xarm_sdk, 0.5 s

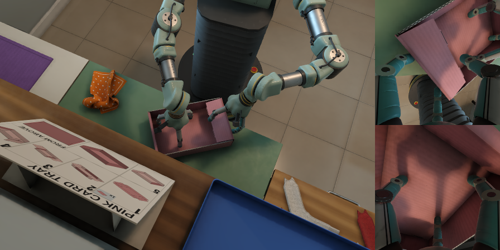R 660 -89 16, 0 0 -100, -89 -46 0, 130, tips 0 -73 147, 63 36 147, -63 37 147. L 590 81 70, 19 -35 -92, 44 -80 40, 101, tips 0 58 147, 51 -30 147, -51 -29 147. Base. Camera 1122 55 1191, -38 -8 -92, -28 96 3
right.set_servo_cartesian([660.0, -89.4, 16.1, 179.9, 0.0, -62.4])
right.set_gripper_position(778)
right.move_thumb(0.0, -72.8, 146.9)
right.move_index(63.2, 36.5, 146.7)
right.move_middle(-63.2, 36.9, 146.6)
left.set_servo_cartesian([590.3, 81.5, 69.6, 156.3, 0.2, 28.8])
left.set_gripper_position(604)
left.move_thumb(0.0, 58.0, 146.9)
left.move_index(51.2, -29.8, 146.8)
left.move_middle(-50.8, -28.9, 146.8)
base.move(0.0, 0.0, 0.0)

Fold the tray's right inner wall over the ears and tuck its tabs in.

right.set_servo_cartesian([658.7, -89.3, 0.4, 179.8, -0.1, -61.9])
right.set_gripper_position(754)
right.move_thumb(0.0, -71.8, 146.7)
right.move_index(59.6, 31.7, 148.1)
right.move_middle(-63.2, 36.9, 147.6)
left.set_servo_cartesian([590.9, 82.6, 68.2, 155.6, -0.2, 28.5])
left.set_gripper_position(417)
left.move_thumb(0.0, 45.5, 146.9)
left.move_index(35.7, -20.4, 146.8)
left.move_middle(-33.3, -19.1, 147.0)
base.move(-0.1, 0.0, 0.0)
